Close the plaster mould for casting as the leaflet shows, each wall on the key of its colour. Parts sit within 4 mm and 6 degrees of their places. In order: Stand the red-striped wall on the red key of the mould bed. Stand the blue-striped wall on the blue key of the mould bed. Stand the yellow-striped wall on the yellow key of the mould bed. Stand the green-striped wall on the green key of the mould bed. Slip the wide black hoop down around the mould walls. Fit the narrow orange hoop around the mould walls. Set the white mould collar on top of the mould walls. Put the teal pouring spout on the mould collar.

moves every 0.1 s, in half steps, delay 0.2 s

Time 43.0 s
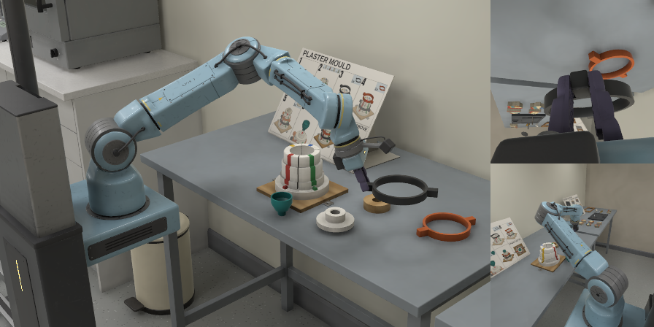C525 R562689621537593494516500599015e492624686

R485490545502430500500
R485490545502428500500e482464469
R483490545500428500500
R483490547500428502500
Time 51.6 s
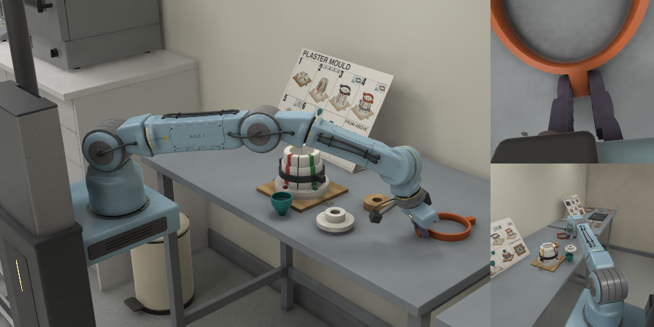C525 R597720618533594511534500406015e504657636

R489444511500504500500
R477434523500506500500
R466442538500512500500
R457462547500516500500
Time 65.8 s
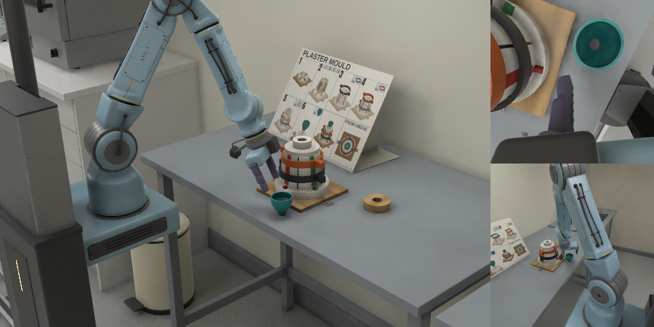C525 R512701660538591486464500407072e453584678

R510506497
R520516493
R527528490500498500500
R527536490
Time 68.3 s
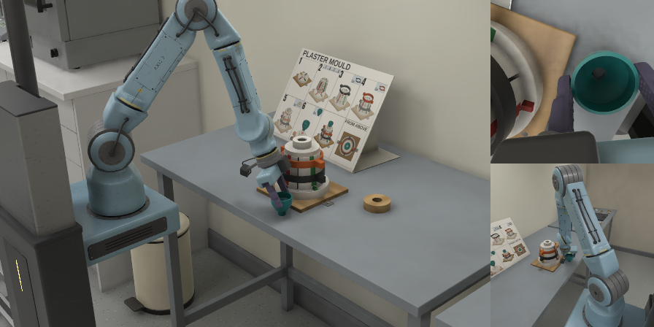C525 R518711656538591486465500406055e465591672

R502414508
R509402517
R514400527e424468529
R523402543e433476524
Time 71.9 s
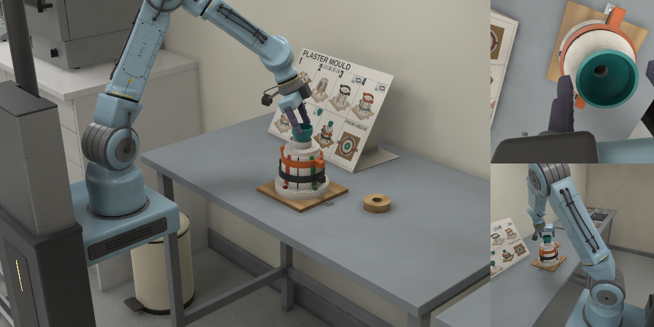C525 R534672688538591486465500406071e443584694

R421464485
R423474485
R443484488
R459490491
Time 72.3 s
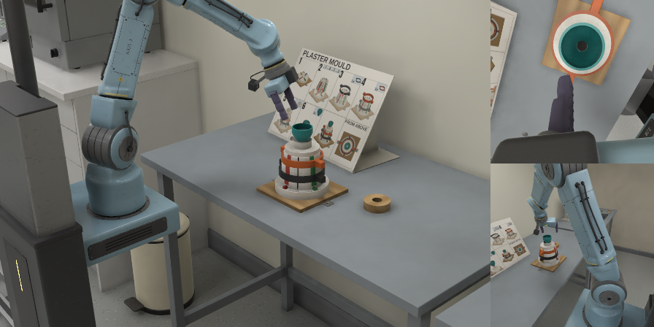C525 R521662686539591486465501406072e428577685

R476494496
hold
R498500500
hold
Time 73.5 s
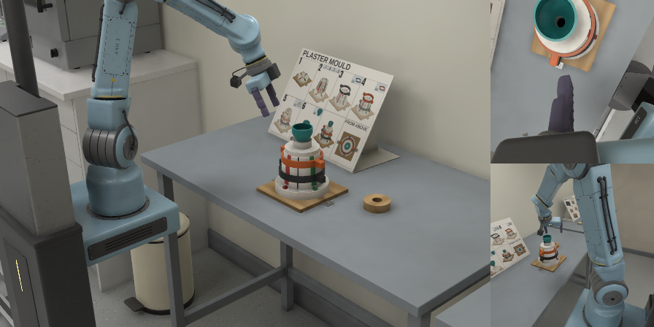C525 R514660684538591486465500406072e423575680

done
